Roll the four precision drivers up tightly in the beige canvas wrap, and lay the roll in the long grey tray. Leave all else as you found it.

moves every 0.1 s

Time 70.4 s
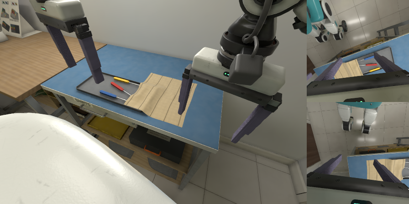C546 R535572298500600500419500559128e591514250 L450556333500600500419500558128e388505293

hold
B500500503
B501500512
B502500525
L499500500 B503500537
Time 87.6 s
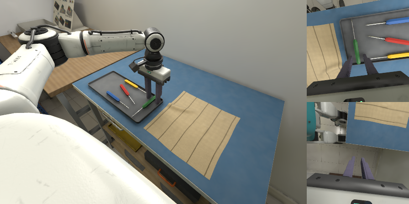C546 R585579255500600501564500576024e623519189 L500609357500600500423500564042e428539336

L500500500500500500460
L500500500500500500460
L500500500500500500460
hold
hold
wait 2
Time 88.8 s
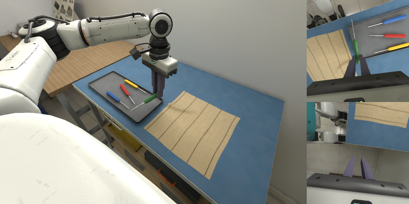C546 R585579255500600501564500576024e623519189 L506594349500600500436500577015e431535336

L531495457500530500500
L532501455500532500500
L532502454499532500500
L532502454499532500500
L532501455499533500500
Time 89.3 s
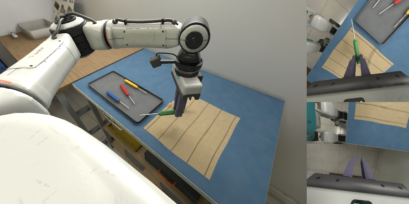C546 R585579255500600501564500576024e623519189 L524595324499600500493500600015e449533338

L532501455500533499500e540496497
L532502455500532499500
L532505456499532500500
L530510459499531500500
L521521470500527499500
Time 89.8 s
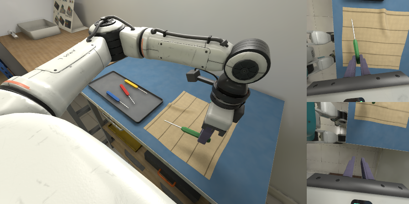C546 R585579255500600501564500576024e623519189 L542598300499600500552500585015e473534335

L511531484500521499500
L504528494499512499500
L502519499
L500510500
hold
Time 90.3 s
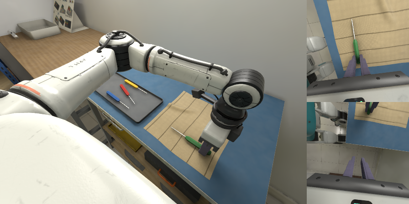C546 R585579255500600501564500576024e623519189 L544609297500600500565500576015e477541334

hold
hold
L500499500500500500510
L500500500500500500508
hold
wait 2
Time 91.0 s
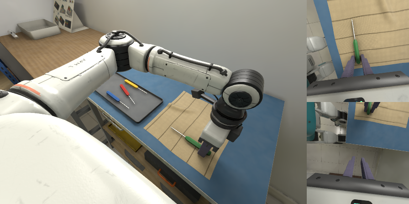C546 R585579255500600501564500576024e623519189 L544609297500600500564500576023e477541334

hold
L500491501
L500475501
L493464505e493477502
L481460513e480477506
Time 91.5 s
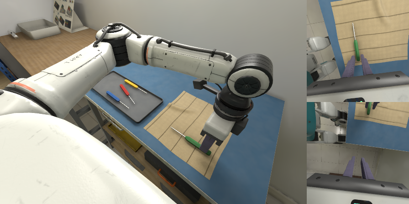C546 R585578255499600501564500576024e623519189 L541597299500600500564500577023e473533335

L470469522500500500512e466484509
L461485529e455494510
L455496532
L454499533500501501500
L454500532
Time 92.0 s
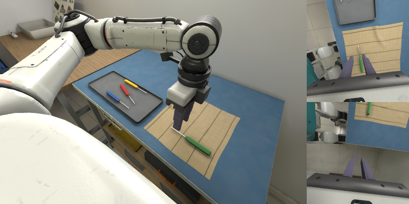C546 R585578255500600501564500576024e623519189 L521591314501600500565500576035e450532338

L455500532
L454501533
L454501533
L455500533e452502485
L455500533e455499482
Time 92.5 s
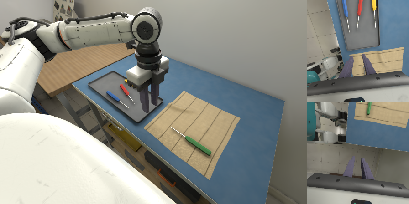C546 R585578255499600501564500576024e623519189 L495591332501600500565500576035e421535333

L455500533500501501500
L455500533
L454500533
L454500533
L455500533
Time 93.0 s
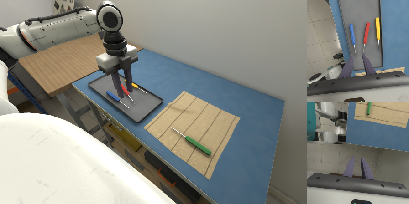C546 R585578255500600501564500576024e623519189 L470591350500600499566500575035e401537321

L455500533501501500500
L457506531
L461517528
L473524520
L487525509
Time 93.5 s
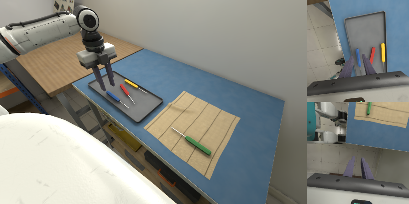C546 R585578255500600501564500576024e623519189 L447599365501600499566500575035e393538314

L497519502
L500509500
L501502500
hold
hold
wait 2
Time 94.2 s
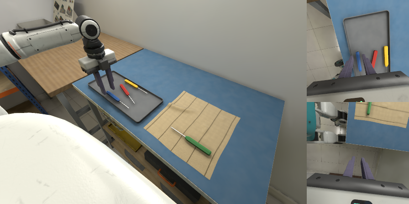C546 R585578255500600501564500576024e623519189 L447603365500600500566500575035e393538314

hold
L501500500
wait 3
L500500501500500500497
L501502502500500500497
L502504503
L501505502
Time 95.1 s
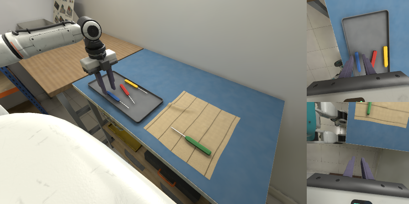C546 R585578255500600501564500576024e623519189 L448604366500600500566500575032e393539314

L500505501
L500506500
L500506500
L500506500
L500506500
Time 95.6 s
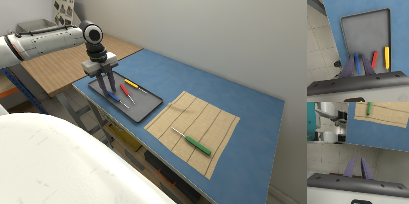C546 R585578255500600501564500576024e623519189 L448607366500600500566500575032e394539314

L500506500
L500504500
L500502500
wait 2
L500500500500500500468
hold
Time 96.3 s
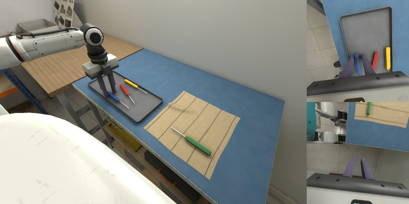C546 R585578255500600501564500576024e623519189 L448608366500600500566500575032e394539314

hold
hold
hold
hold
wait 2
L500486500
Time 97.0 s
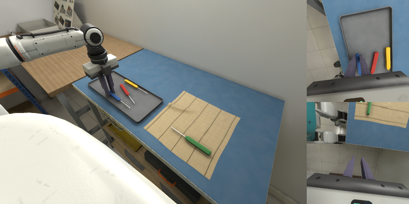C546 R585578255500600501564500576024e623519189 L448608366500600500566500575015e394539314

L502471498
L513466491
L526469484
L536482478e515496513
L542495474e518496515
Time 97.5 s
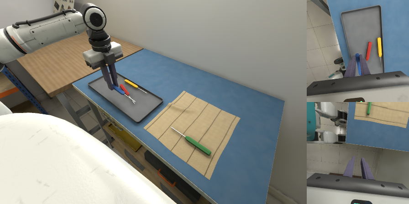C546 R585579255500600501564500576024e623519189 L458594360500600500566500575015e397538318

Re499499500 L544501472499499500500e520497517
L545501472e523498518
L545501472e526498518
R500500500 L544501472
L544501472
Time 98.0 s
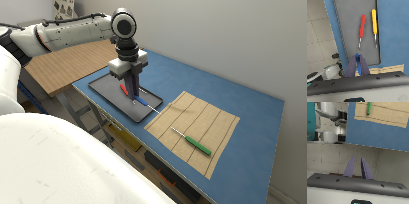C546 R585579255500600501564500576024e623518189 L483594345499600500566500575015e411536328

L545501472500499499500
L545501472
L544502472
L543507473e544500512
Re500501501 L540513476e541501508
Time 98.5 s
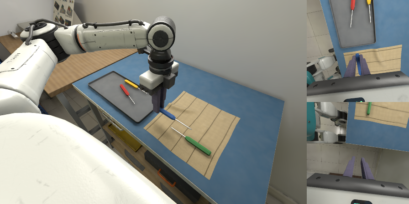C546 R585579255500600501564500576024e623519189 L508597330500600500565500576015e434537337

L527523483500499500500e528507505
L513529492e512511502
L505525497e503511500
L501517499e499509500
L500509500e498504500
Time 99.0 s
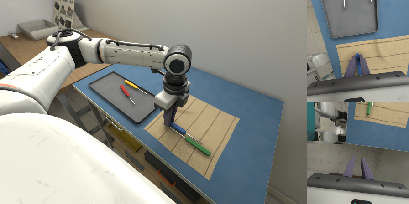C546 R585579255500600501564500576024e623519189 L516609325500600500564500577015e442541338

Le499502500
hold
hold
L500500500500500500510
L500500500500500500508
hold
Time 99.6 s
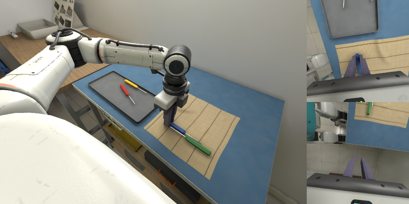C546 R585579255500600501564500576024e623519189 L516609325500600500564500577023e442541338

hold
L500498500
L500490500
L499480501
L497471503
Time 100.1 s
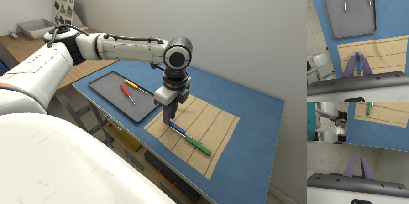C546 R585579255500600501564500576024e623519189 L515603325500600500564500577023e442539338

L493467507500498500518
L485471514500485500500
L478479521499471500500e477490496
L473489526499462500500e471493494
L471496528500458500500
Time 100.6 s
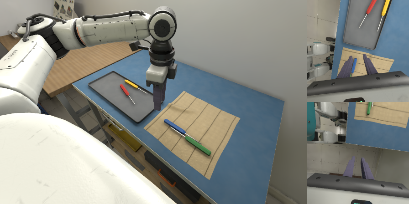C546 R585579255500600501564500576024e623519189 L503591337500600499515500599041e428534335

L471500528500458501500
L471500529500458501500
L471500529500457500500
L471500528501457500500
L471501528501458501500
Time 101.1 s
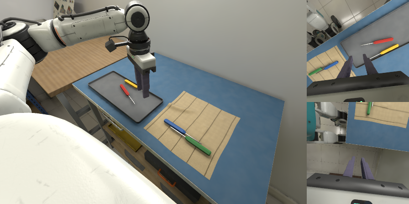C546 R585579255500600501564500576024e623519189 L488591351501600500444500583041e417535331

L471500529500458501500e484498492
L471500529500458500500
L471500528500458500500
L471500528500458500500
L471500528501458500500
